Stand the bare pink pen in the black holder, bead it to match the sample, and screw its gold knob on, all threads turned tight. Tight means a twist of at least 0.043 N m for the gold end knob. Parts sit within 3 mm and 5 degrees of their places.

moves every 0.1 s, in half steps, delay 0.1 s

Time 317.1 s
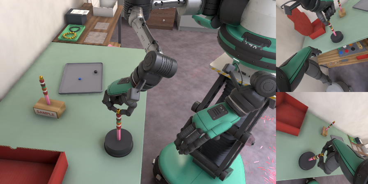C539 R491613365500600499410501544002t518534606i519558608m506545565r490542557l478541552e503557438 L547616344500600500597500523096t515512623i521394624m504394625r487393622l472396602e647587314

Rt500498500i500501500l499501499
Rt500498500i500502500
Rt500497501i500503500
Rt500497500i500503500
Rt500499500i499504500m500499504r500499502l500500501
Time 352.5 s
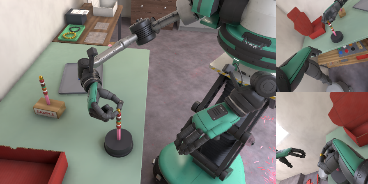C539 R492612363587526458457499410000t517535606i519556607m507543569r490540562l479540556e511596471 L547617343500600500597500523096t515512623i521394624m504394625r487393622l472396602e647586314

R504502507502564500500m500500497r500500497l500500498
R504502507502566500500m500500497l500500498
R505502503500566500500i502489493m500500497r500501497l500501498
R508502500498562499500
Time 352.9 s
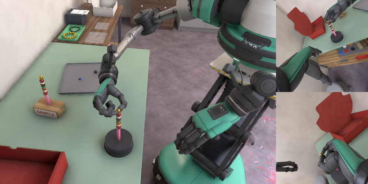C539 R491612363561526426423499436000t518536605i518557609m507543566r490540559l479540553e514593489 L547616344500600500597500523096t515512623i521394624m504394625r487393622l472396602e647587314

R508500500498556499500m500501498l500501498e474426519
R503498503498550500500r499501499e474438502
R500500502500552500500
R502500501500558500500
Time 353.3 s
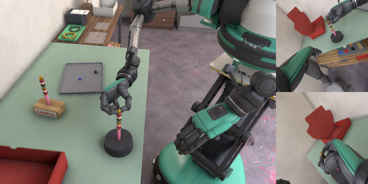C539 R491612363525524406403499474000t517536605i518557609m507544563r490541556l478541551e510579494 L547616343500600500597500523096t515512623i521394624m504394625r487393622l472396602e647587314

R506500499502550500500i503488491m500501499r500502499l500501500
R504500499502528500500
R501500498500510500500t501508498
hold
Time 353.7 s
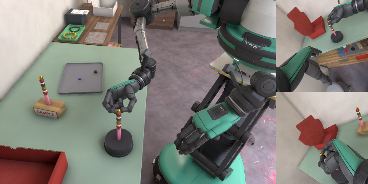C539 R491612363504525403400500496000t517536604i518558609m507545562r490543556l478542551e510582491 L547616344500600500597500523096t515512623i521394624m504394625r487393622l472396602e647587314

Rt501504500i502490493
Rt501504499i502491494
R500500498500498500500t501503499i502492494
R500498498500486500500t500502500i501493495
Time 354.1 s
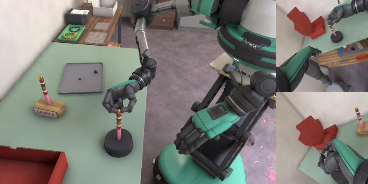C539 R491612363504525403400500496001t518535605i518557609m507545562r490543556l478542551e510582491 L547616344500600500597500523096t515512623i521394624m504394625r487393622l472396602e647587314

R498498500500474500500t500501500i501495496m500500501r500500501
R499498502500478502500i501496497m500499502l501499501
Rt500501500m500499503r500499502l501499502
R500498502500498500500i501497498m500499503r500499503l501499502
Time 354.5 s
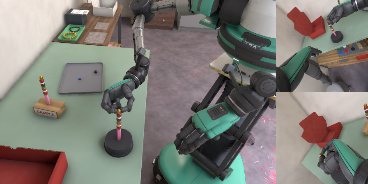C539 R491612363516525404401499484001t518534606i518557608m507545564r490543557l478541552e510580493 L547616344500600500597500523096t515512623i521394624m504394625r487393622l472396602e647587314

Rm500500503l500499502
R502498500r500499502
R502498500t500501500i500498499m500500501r500499500
Rt500500499i499500500m500500498r500500499l500501499
Rt500499500i500501500m500500498
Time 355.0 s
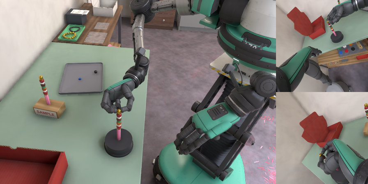C539 R491612363516525404401500483001t518534606i519557608m507544567r490541560l478540554e510580494 L547616344500600500597500523096t515512623i521394624m504394625r487393622l472396602e647587314

Rt500498500i500502500r500501499
Rt500497501i500502500
Rt500497500i500503500
Rt500497500i499507500m500499503r500500502l501499502
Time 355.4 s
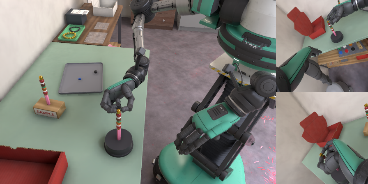C539 R491612363516525404401500483004t518532606i518559608m507544565r490542558l478541553e510580494 L547616344500600500597500523096t515512623i521394624m504394625r487393622l472396602e647587314

Rm500500506l501498503
Ri499503499m500500506r500497504l500499502
Rm500500505r500498504l500500502
Ri500499500r500499505l500500502
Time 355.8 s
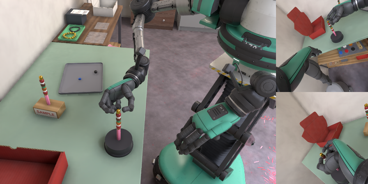C539 R491612363516525404401500483010t517529606i517565608m507544571r490541561l479540555e510580494 L547616344500600500597500523096t515512623i521394624m504394625r487393622l472396602e647587314

Rm499500502
Rl500500502
Rm500500501
hold
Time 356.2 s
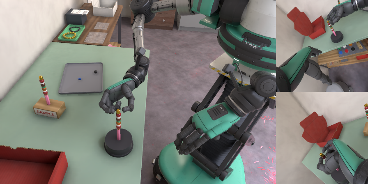C539 R491612363516525404401500483010t518529606i518565608m506543574r490540566l478540558e510580494 L547616344500600500597500523096t515512623i521394624m504394625r487393622l472396602e647587314

R500498502t500497500i500503500l501500501
R499492513t499492500i499508500
R496486526t497488501i498513500
R492478541t497486508i498516508l500499501
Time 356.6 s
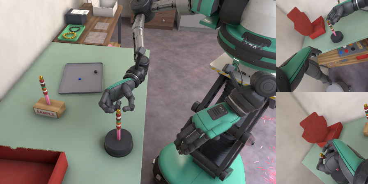C539 R491612364516525404401500483015t517526606i517568608m506543574r490540566l479540559e510579494 L547616344500600500597500523096t515512623i521394624m504394625r487393622l472396602e647587314

R484470553t498485514i498517516
R469456557t500482515i500516515
R454448555t502482510i500512508
R446446550t502483503i501513501
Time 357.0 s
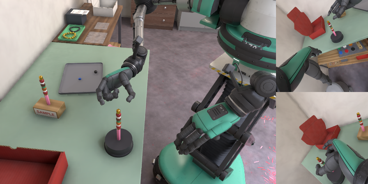C539 R487606374516525404401500484046t515506621i515591623m506543574r490540566l479539560e513570503 L547616344500600500597500523096t515512623i521394624m504394625r487393622l472396602e647587314

R449452543t500489499i500510498
R459462533
R472474521
R486486512
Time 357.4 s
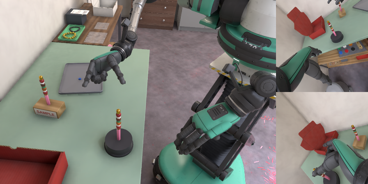C539 R477596382516525404401500484069t516489623i515602625m506543574r490540566l479539560e516561509 L547616344500600500597500523096t515512623i521394624m504394625r487393622l472396602e647587314

hold
hold
hold
hold
